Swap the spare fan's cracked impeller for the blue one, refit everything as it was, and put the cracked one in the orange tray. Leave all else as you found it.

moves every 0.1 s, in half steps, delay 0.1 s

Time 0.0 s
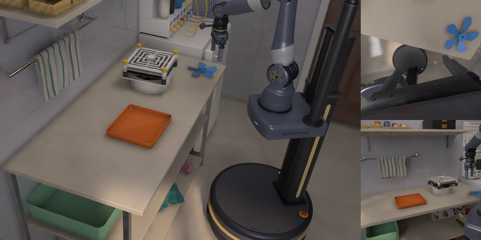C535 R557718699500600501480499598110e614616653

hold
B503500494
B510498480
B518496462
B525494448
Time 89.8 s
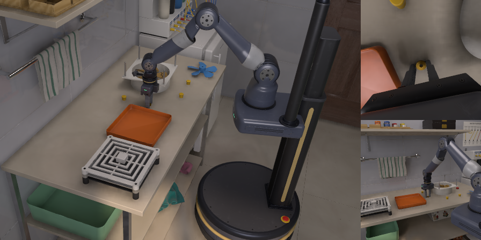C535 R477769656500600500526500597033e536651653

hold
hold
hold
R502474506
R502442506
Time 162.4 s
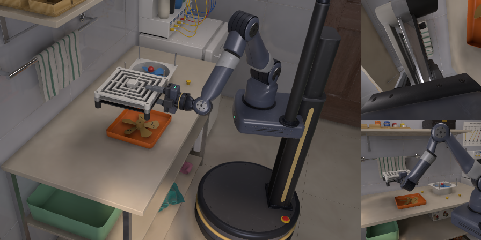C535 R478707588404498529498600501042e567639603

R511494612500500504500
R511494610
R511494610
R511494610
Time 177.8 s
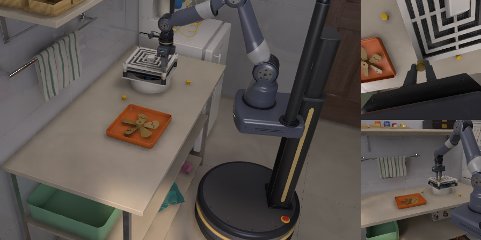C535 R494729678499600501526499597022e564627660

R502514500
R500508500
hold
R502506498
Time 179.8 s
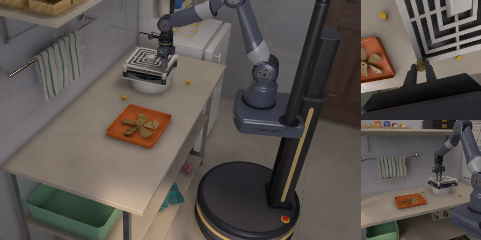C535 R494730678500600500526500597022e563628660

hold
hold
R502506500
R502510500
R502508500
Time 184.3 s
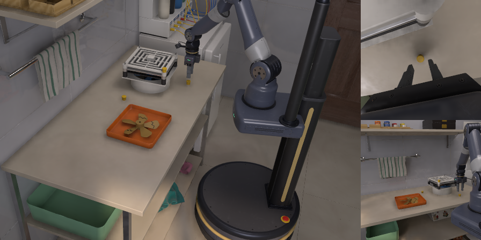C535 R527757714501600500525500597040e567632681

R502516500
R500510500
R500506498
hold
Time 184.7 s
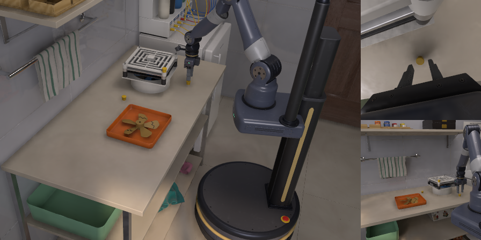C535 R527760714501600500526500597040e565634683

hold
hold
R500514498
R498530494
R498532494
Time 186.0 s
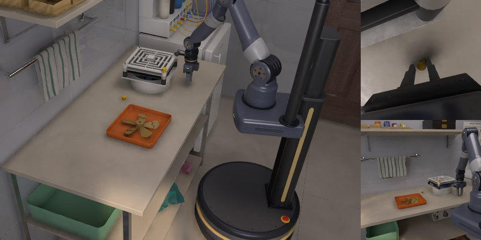C535 R527767713501600500526500596027e561637685

hold
hold
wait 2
R500470498
R500440500
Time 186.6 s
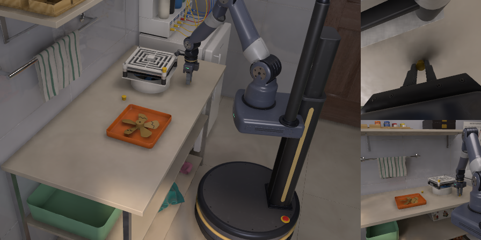C535 R527767713501600500526500596022e561637685

R500416500
R498406502
R494400502500498500500
R490400506
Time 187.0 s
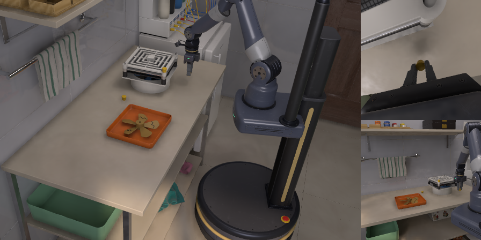C535 R527751713500600500526500596022e570629679

R484400511
R479402517
R469410524
R457418532
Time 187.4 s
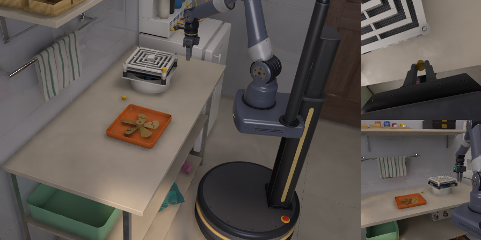C535 R523727716500600500526500597022e578623672

R444434539
R438448543
R446476539
R461500530500500502500
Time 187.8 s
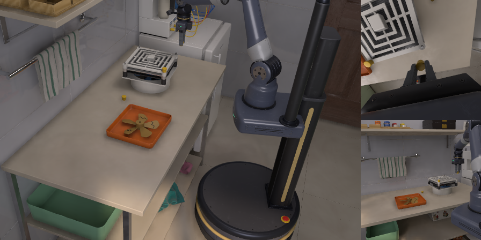C535 R511713724501600500526500597022e572627676

R481520515
R494528506
R500526500
R502518500
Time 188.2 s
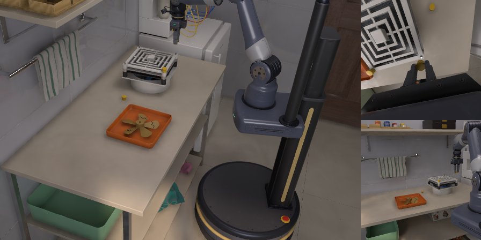C535 R507717727500600500526500597022e569630679

R502510498
hold
hold
R502498500
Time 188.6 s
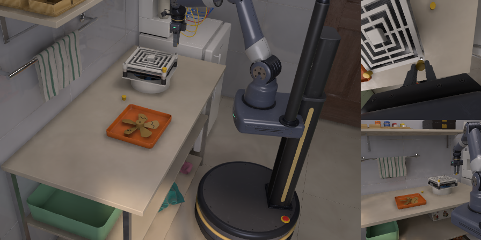C535 R507720727500600500526500597022e568630679

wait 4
R504520500
R508542500
R506542500
R504532498
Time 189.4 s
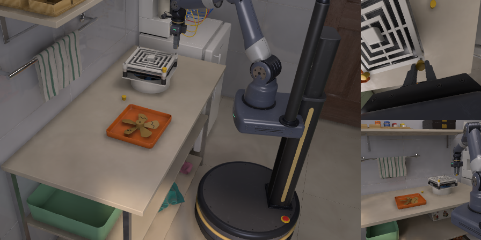C535 R508724727500600500526500597022e568631680

R502526498
R502524500
R502518500
hold
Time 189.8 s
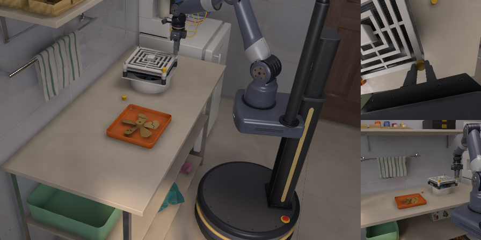C535 R508731727500600500526500597022e566632681

hold
R502510498
R502518498
R502526498
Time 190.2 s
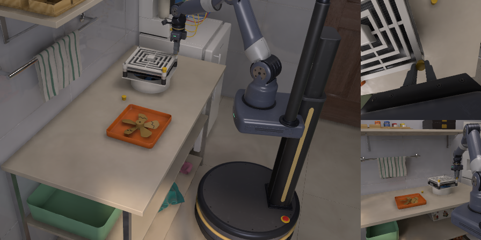C535 R508731727500600500526500597022e566632681

R502532498
R502534498
hold
hold
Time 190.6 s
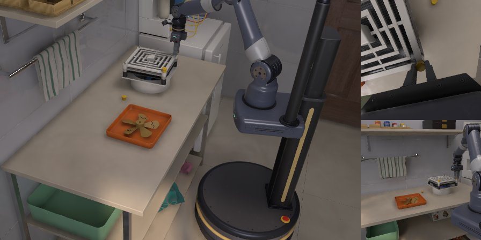C535 R508732727499600501526499597022e566633682

R502526498
R502524498
R502510498
R502496498
R502492498
hold
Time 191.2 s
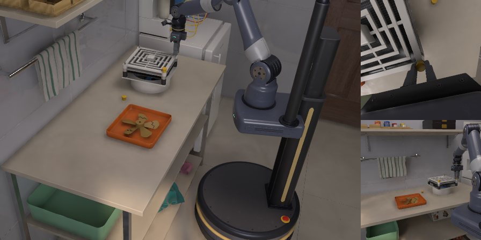C535 R508732727500600500526500597022e566633682

hold
R502492498500500500518
hold
hold
hold
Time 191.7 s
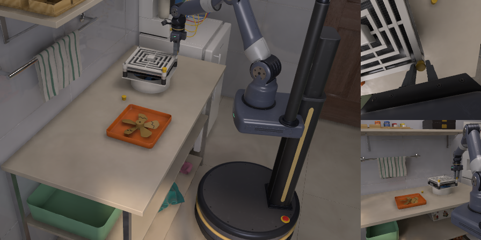C535 R508731727500600501526499597031e566632681

hold
hold
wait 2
R496470504
R487444515
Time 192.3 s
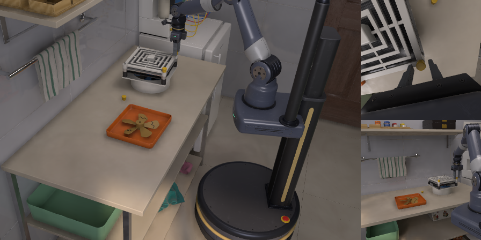C535 R508731727500600500526500597040e566632681

R464452540500500508500
R441478563503500514500
R430496575505500514500
R428506576505500516500
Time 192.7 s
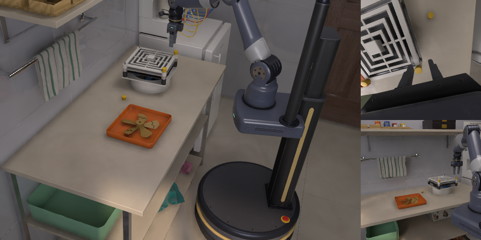C535 R498722737494600501526500597040e562638687

R427522574505500518500
R433538569505500518500
R441560563505500516500
R450574552505502516500
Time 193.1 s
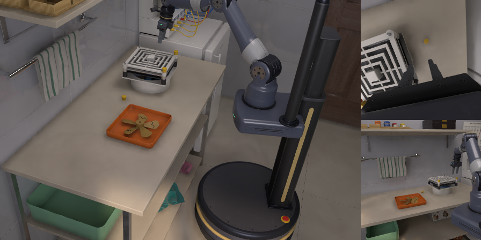C535 R483728753483598504526500597040e553652697

R462586540505502514500
R471590529505500512500
R485584517
R494570506
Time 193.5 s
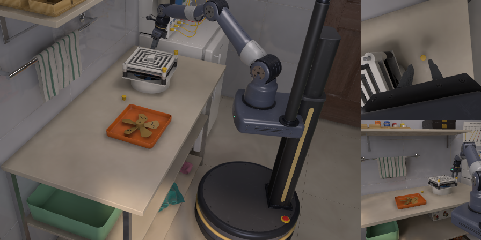C535 R475747761474596507526500597040e548665703

R500550502
R502534500
R502524498
R502516498
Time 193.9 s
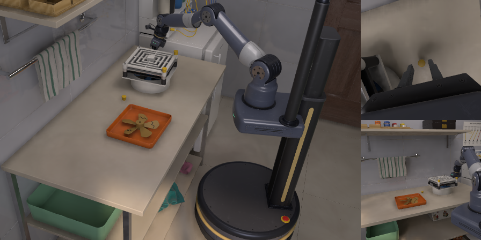C535 R475757761474596507526500597040e547669705

R502508498
R502504498
hold
hold
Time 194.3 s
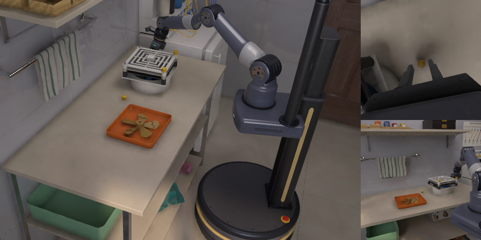C535 R474759761474596507526500597040e547670705

hold
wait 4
R502512496
R504528494
R504532494
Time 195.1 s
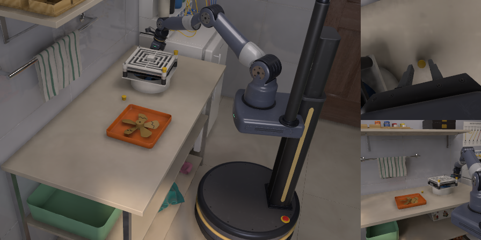C535 R475762761474596507526500597040e547670705

R502522498
R500512498
hold
hold
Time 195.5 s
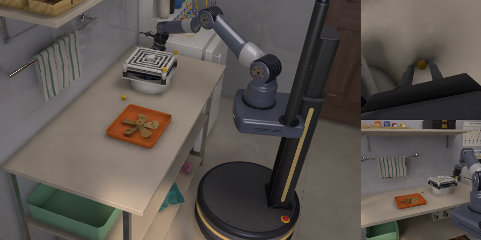C535 R475766760474596507526500597040e546672705

R502498500500500500460
hold
hold
hold
